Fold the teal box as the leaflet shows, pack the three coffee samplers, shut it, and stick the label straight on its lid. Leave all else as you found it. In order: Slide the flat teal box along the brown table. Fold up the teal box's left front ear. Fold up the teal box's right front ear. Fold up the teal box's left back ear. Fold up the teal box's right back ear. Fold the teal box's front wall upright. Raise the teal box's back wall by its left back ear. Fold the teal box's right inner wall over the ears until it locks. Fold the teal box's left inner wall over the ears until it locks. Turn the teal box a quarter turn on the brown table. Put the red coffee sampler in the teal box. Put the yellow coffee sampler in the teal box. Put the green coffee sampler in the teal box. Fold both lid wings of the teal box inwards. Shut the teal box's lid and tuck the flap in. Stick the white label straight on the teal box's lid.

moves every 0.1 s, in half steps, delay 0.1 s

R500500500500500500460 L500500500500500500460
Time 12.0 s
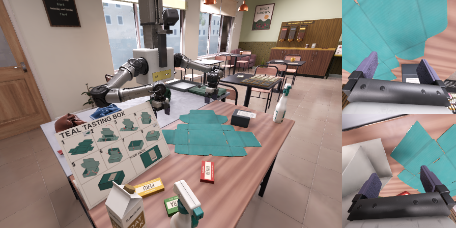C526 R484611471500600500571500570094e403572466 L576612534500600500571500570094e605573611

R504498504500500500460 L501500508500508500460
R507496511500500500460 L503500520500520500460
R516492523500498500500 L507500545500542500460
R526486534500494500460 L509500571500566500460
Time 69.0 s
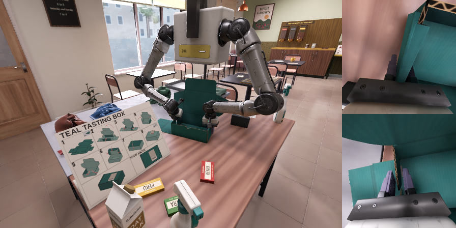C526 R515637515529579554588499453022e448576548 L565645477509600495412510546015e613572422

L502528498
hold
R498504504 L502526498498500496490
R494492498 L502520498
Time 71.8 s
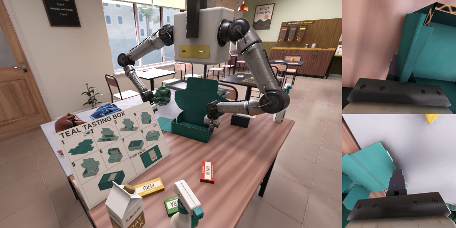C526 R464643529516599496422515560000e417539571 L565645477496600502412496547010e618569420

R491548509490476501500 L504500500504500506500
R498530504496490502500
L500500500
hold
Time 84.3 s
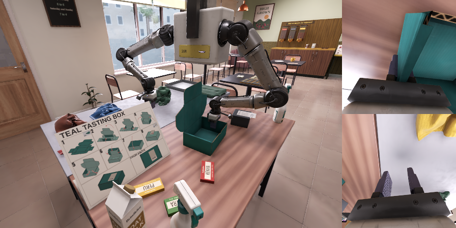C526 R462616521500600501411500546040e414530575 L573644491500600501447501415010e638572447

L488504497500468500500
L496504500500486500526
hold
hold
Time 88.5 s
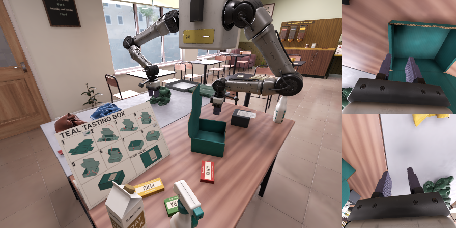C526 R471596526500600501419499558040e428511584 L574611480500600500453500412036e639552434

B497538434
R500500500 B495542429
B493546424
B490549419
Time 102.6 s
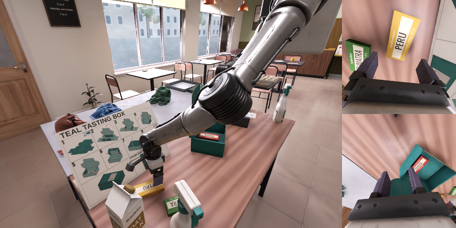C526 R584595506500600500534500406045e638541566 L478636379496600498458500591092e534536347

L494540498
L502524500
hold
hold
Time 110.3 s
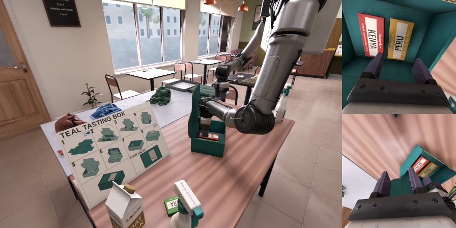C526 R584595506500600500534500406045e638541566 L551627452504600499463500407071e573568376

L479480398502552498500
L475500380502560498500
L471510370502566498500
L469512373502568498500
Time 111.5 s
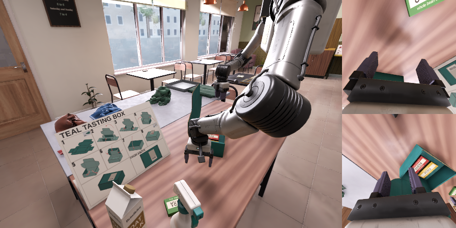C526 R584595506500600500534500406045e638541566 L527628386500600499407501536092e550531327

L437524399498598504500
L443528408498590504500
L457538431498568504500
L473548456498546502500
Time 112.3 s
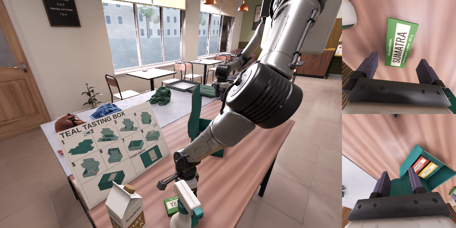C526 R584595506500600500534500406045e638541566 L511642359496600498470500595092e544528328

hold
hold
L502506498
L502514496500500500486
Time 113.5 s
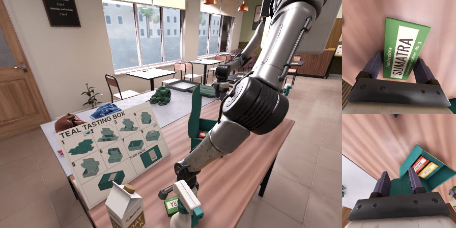C526 R584595506500600500534500406045e638541566 L511652359496600498470500595078e545535334

hold
hold
hold
hold
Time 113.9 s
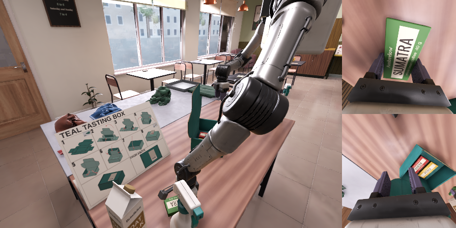C526 R584595506500600500534500406045e638541566 L511652359496600498470500595062e545535334

L500500500500500500496
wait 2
L500484500
L502466502500498500500
L507442513500486500500
L520430532502470500500
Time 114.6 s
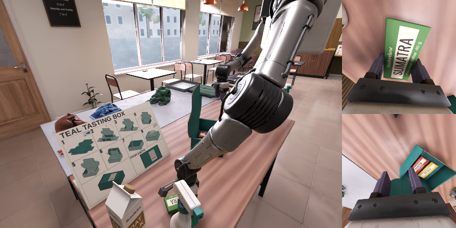C526 R584595506500600500534500406045e638541566 L512647359496600498469500595062e545533331

L536432561502444498500
L550442584502424496500
L561452603502408496500
L564458607502400496500
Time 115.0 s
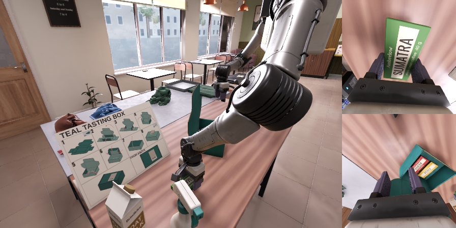C526 R584595506500600500534500406045e638541566 L519634372498600498433500574062e547527325

L564462609502396496500
L566462611500396496500
L564462611498398496500
L564462611498400496500e529562546
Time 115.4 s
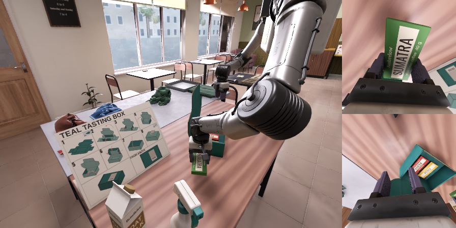C526 R584595506500600500534500406045e638541566 L533626395501600498401502511062e552535328

L558470613498406496500
L552480616496416498500
L545494624496428500500
L537502627498436502500
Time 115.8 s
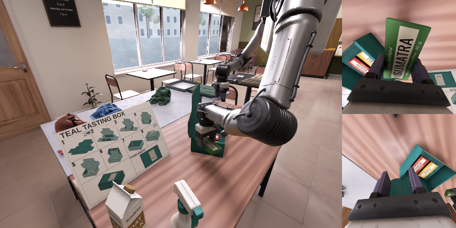C526 R584595506500600500534500406045e638541566 L544621418505600498414503450062e559549340

L533508629498442502500
L531508629498446500500
L531508627498448500500
L529508620498450502500
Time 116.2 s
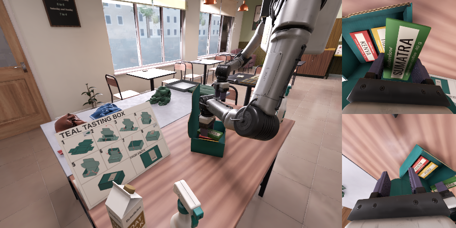C526 R584595506500600500534500406045e638541566 L551622444505600498440502420062e567564363

L525506598498458502500
L519504576500468502500
L507502539500484500500
L503500514500494500500
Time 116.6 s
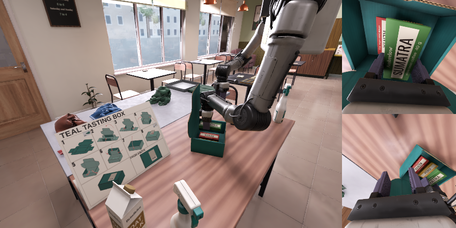C526 R584595506500600500534500406045e638541566 L555624463505600498465500406062e575569386

hold
L500500498
hold
hold
hold
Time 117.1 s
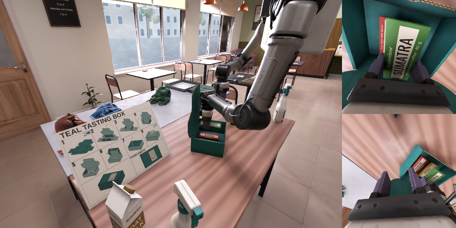C526 R584595506500600500534500406045e638541566 L555624463505600498466500406062e575569386

L498500498
hold
hold
hold
L500508502
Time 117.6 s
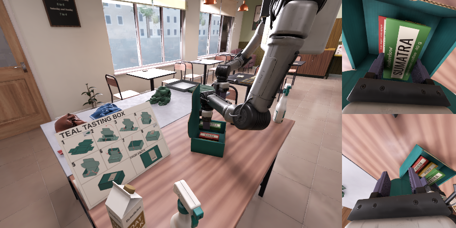C526 R584595506500600500534500406045e638541566 L555624463505600498465500406062e575569386

L500520500e494500502
L500540500
L498554500
L502566500
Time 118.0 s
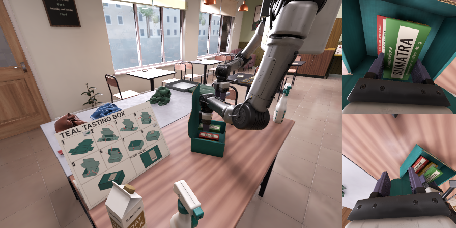C526 R584595506500600500534500406045e638541566 L555629463505600498465500406062e574569386

L502568500
L500562498
L498548500
L498534500
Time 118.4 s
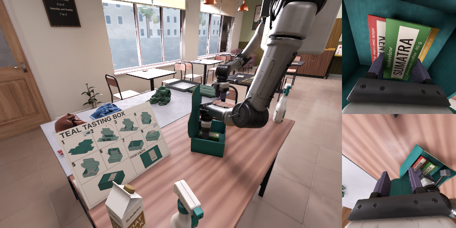C526 R584595506500600500534500406045e638541566 L555644463505600498465500406062e576570391

L500520500500500500510
L500510500500500500509
hold
L500500500
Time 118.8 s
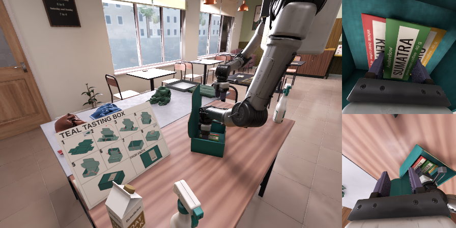C526 R584595506500600500534500406045e638541566 L555646463505600498465500406068e576570392

hold
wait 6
L502500502
hold
hold
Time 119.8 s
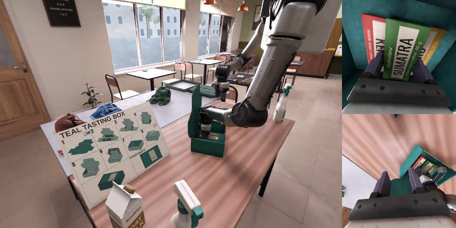C526 R584595506500600500534500406045e638541566 L555646463505600498465500406071e576570392

hold
R492492499500494500500 L500484498
R484484497500484500500 L502464496
R466472496500470498500 L503436490
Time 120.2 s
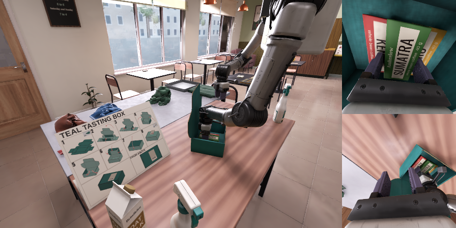C526 R584595506500600500535500406045e638541566 L555646463505600498465500406071e576570391

R456462495500458498500 L507416480e495498454
R444456496498452498500 L509400465500504500500
R442460500498450498500 L505394452500510500474
R441472508498452498500 L496396440500526500500
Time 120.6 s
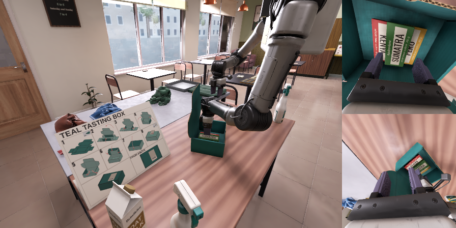C526 R575588505501600500559499419045e628538567 L556629460504600498465500406071e576569382

R443484514498454500500 L483402431502542500500
R444496520500458500500 L467408423502562500500
R444502522500460500500 L460412421502574500500
R448506524500464500500 L454414420502582500500
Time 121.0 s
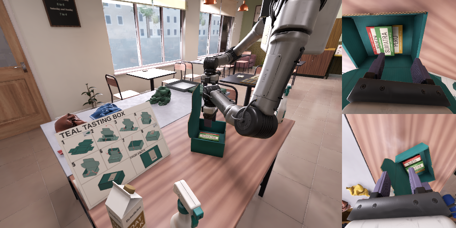C526 R564584507502600499582498442045e618534568 L554609446504600499441501419059e568565366

R454510523500468502500 L454414420502582500500
R467512516500476502500 L451418424502582500500
R479514511500484500500 L447426432502580500500
R490508505500492500500 L437448455502574498500
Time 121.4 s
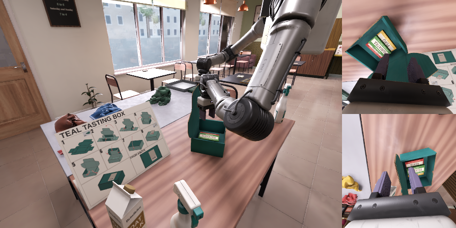C526 R554586512502600500593498462045e613532568 L545592430502600499407501464045e552551350

L429468481502568498500
L423490504502562500500
L425506515500554500500
L441514516500542500500
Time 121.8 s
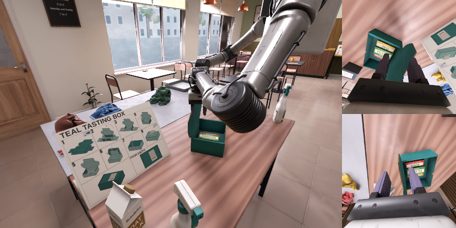C526 R553587512502600500594498466045e612532568 L531584425502600500401502513045e540540344

L459514511500528500500
L481510507502514500500
L494504502
hold
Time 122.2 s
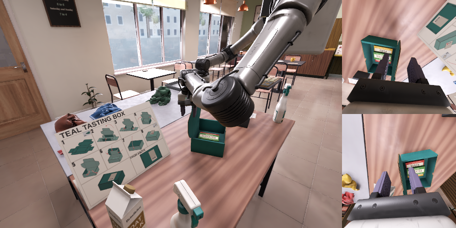C526 R553587512502600500594498465045e612532568 L522587427502600499406502534045e536538347

hold
R500510500500500500477 L500510500500500500477
R500520500 L500520500
R502536500 L502536500
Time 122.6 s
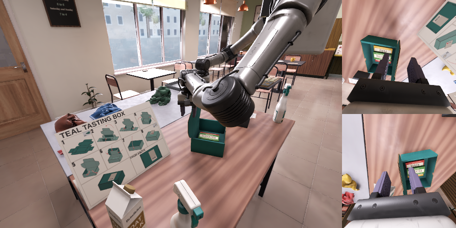C526 R553587512502600500594498465045e612532567 L521587427502600500406502535045e536538347

R502546500 L502546500500500502500
R502546500 L502546500
R502538498500500502478 L502538500500500502473
R500520498 L502522500500500500500
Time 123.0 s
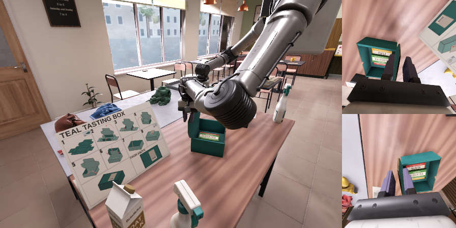C526 R553596512502600500594498465022e613535566 L522596427502600500406502535022e538540348

R500508500
Re496494502
R500500500500504500500 L500498500500498500500
R508500497500518500500 L508498497500482500500
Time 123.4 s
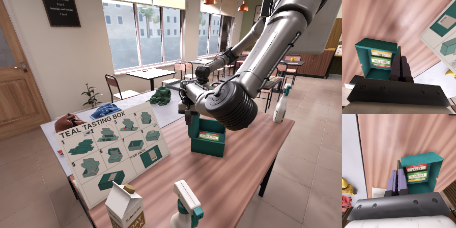C526 R553598512501600500594499466003e613535565 L522598427502600500406502535002e539541348

R519500491500536500500 L518498495500464500500
R530500480500560500500 L534498494500440500500
R536500473500578500500 L544498497500422500500
R535500462500592498500 L552500506498408500500
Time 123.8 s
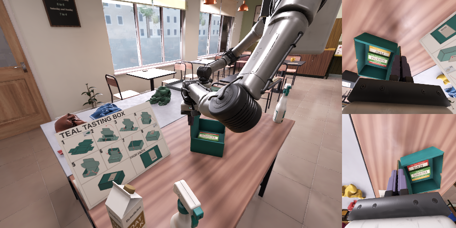C526 R557598511501600500583499444002e616537564 L525598426501600500401501512002e542543347

R531500454500596498500 L553500514498402500500
R522500449502598498500 L550498524498402500500
R516500447502598498500 L548498530498402500500
R506500448502594498500 L537500537500408500500
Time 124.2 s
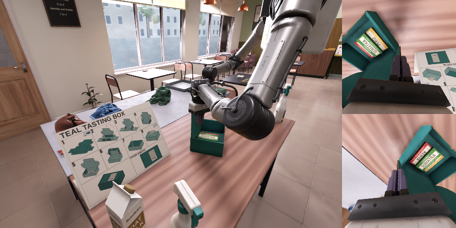C526 R563598502501600500531499405002e622546557 L536598429501600499415500448002e553552349

R500502452500584500500e506542444 L529500536500416500500
R495502462500568502500 L522500532500432500500
R498504474502548504500 L516502521502452504500
R509508483505526512500 L518508507505474510500
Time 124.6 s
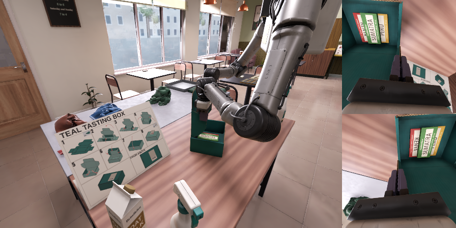C526 R564598492501600500473500404002e624555546 L543598436501600499458500409002e565561358

R521514487507510521500 L524514496509490521500
R533526488512502533500 L535524487512498531500
R543536487515502543500 L541534483517500541500
R547546485518502549500 L545544481518500549500e565486439
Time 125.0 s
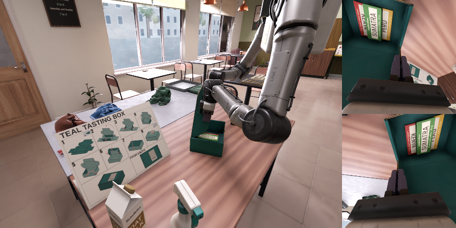C526 R567601489487599505463500407002e631558544 L547601436487599504469500405002e573562355

R547554485520500554500 L545552481520498554500e572486445
R543558489522498554500 L539556481520500554500e573488455
R539558491522498552500 L535558483518502551500e568490469
R529556494519498545500 L527554484515504547500
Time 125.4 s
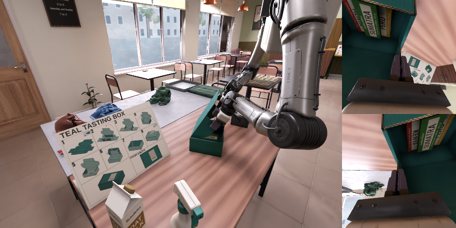C526 R576612486449584519464499407002e650560541 L557612432449584518468501405002e590559343

R522548498517498539500e532508476 L519548487513504541500
R514538499512498529500 L513536493510502529500
R508526501507500519500 L508524495507500519500
R504512500503500508500 L504512498505500508500
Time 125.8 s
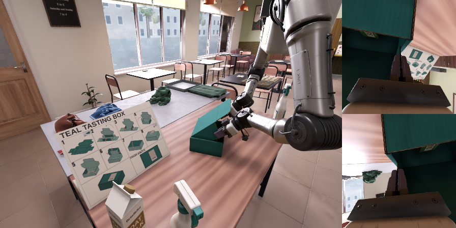C526 R580620485431567526466500406002e654561537 L560620431430567525465499406002e596559343

hold
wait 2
R500500502500500500518
hold
hold
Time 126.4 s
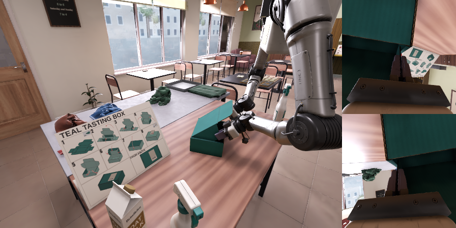C526 R581622485428564526466501406002e655562536 L561622431428564526466500406002e597560344

hold
R500500500498502502500
hold
hold
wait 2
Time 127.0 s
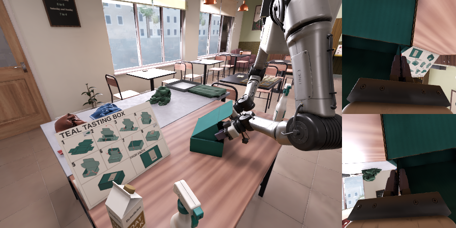C526 R581622485428564526466500406012e655562536 L561622430428564526466500406002e597560344

R500500500500500500500
R504498498
R510490497
R523478492
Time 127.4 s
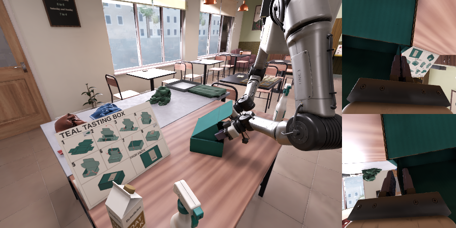C526 R581621485428564526465500406020e655562536 L560622430428564526466500406002e597559344

R537464489500498500500
R546458501502496496500
R548460524505492492500
R542470553509488487500e519458564
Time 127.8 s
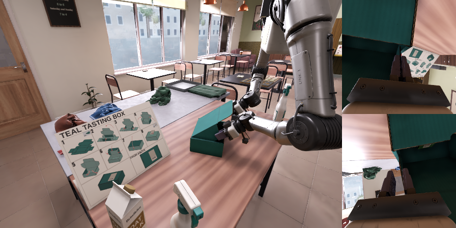C526 R589614484429565526467501406020e660560538 L561622430428564526466500406002e597559344

R530482578514482479500e506446581
R500490584516474471480e482446581
R462498575519468463500e453458569
R424504559519460459500e418472554
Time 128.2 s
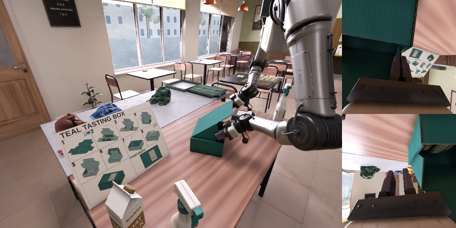C526 R592611499437574522483515403020e662550553 L561622430428564526466500406002e597559343

R396510545519454455500e389482540
R383512534517450453500e372482529
R380514525515446455500e362480516
R385520510513442457500
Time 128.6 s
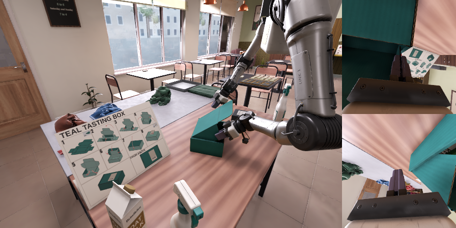C526 R571613508456588515522527406000e641545562 L561622430428564526465500406002e597559343

R393530486511440461500
R399538461509440465500
R404544443506438466500
R413548433504438470500
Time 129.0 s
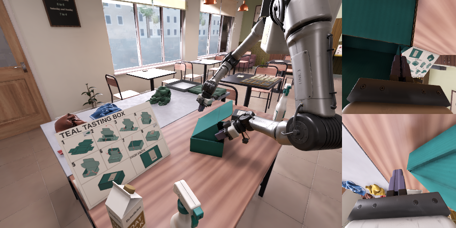C526 R549620504476597508564522427000e614543558 L561622430428564526465500406002e597559343

R419552426502442474500
R440556421501450480500
R460556415501462488500
R484550423500474494500
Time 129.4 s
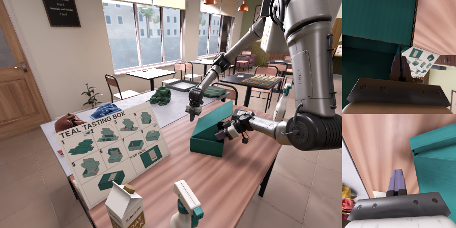C526 R534632487491600503591510460000e588545535 L560622430428565526465500406002e597559344

R499536436500484498500
R505522460e489508463 L500500500502500500518
hold
R500502498
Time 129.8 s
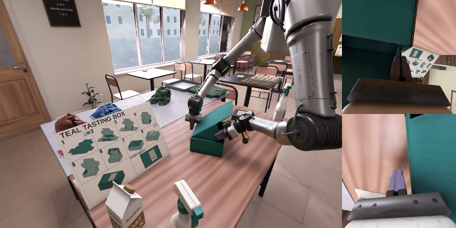C526 R534637477492600503594509466000e586547526 L561622430428565526465500406002e597559343

R500500500500500500500
R502500500
hold
L504496498
L512488497
